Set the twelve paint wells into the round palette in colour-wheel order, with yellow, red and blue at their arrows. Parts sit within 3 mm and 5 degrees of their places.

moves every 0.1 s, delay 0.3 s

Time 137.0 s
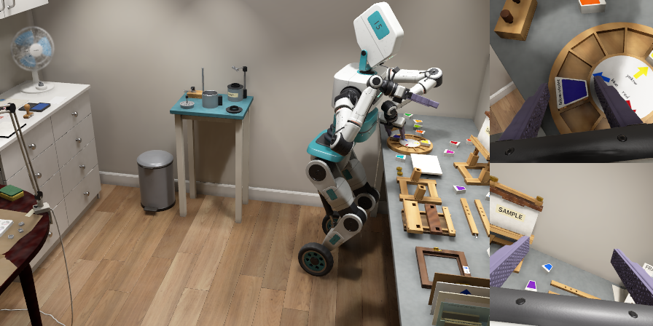C527 R703696774593529478488470405128e606738761 L713794909539580545576500435070e749708907

L500460501500498500500
L502448501500492500500e496450524
L502441501500486500500e492444531
L501443501501477500500e494459536
L502450502501470500500e497475536
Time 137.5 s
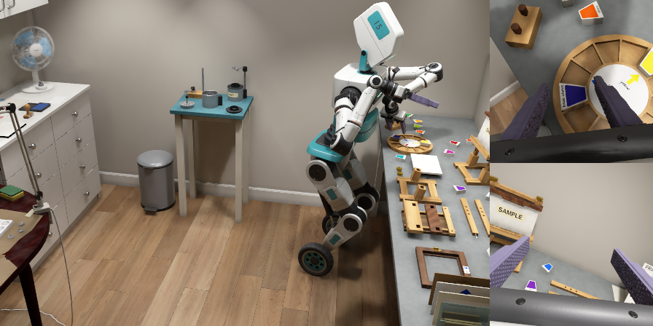C527 R703696774593529478487470405128e606738761 L713782909538581545577499436070e749700911

L503461501501466500500e499485533
L502471500501465500500e499491528
L502477499502465500500e500495525
L501480499502466500500e500497524
L501483498501466500500e499498525
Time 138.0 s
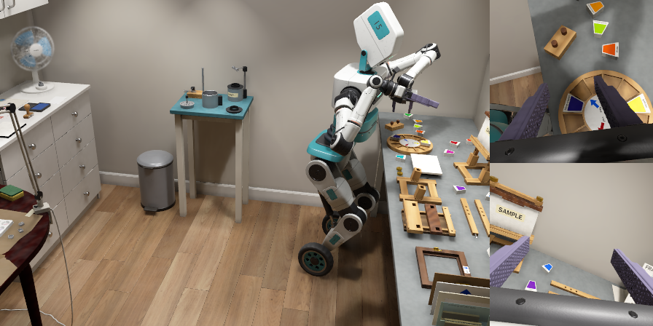C527 R703696774593529478488470405128e606738761 L714754910515581557597500475070e747680930

L502484497501466500500e498498526
L502484496501466500500e497498526
L502484496501467500500e497499527
L502484495500467500500e495500529
L503484494500466500500e494501530
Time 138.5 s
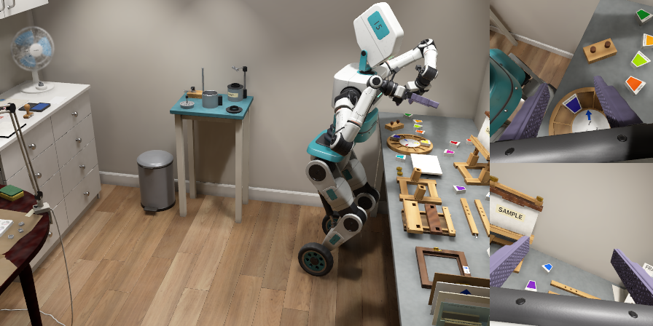C527 R703696774593529478488470405128e606738761 L715744909476580555592500540070e746678944

L503483494501466500500e492501530
L504481494501467500500e490500531
L504480493500467500500
L505480492500466501500
L506480493500466501500
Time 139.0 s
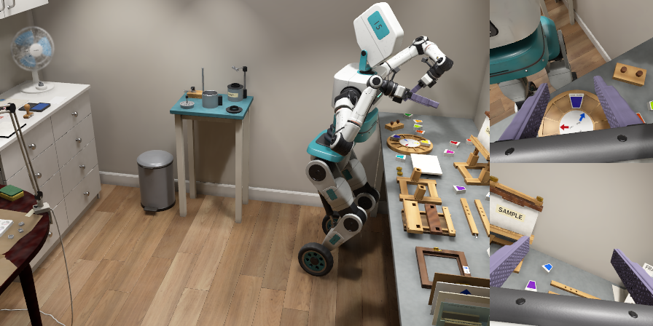C527 R703696774593529478488470405128e606738761 L716734906447579530549500587070e743678960

L507479493500466501500
L507477492500467500500
L508476492500467500500
L509475493500466501500
L510475494500466501500
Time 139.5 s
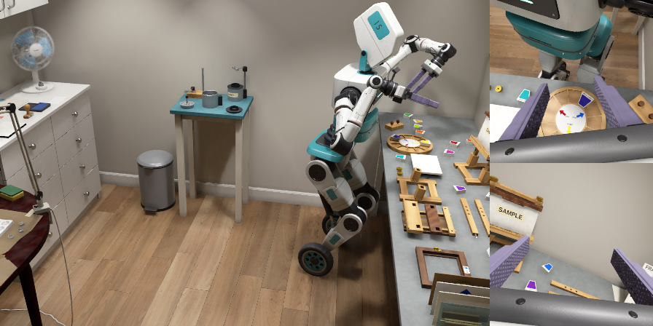C527 R703696774593529478488470405128e606738761 L719723902438578491486500599070e737681978

L511473494500466501500e488512520
L512472494500466500500e493514515
L513472495500466500500e495512511
L513471495499466501500e496507507
L513469496499466501500e497501503
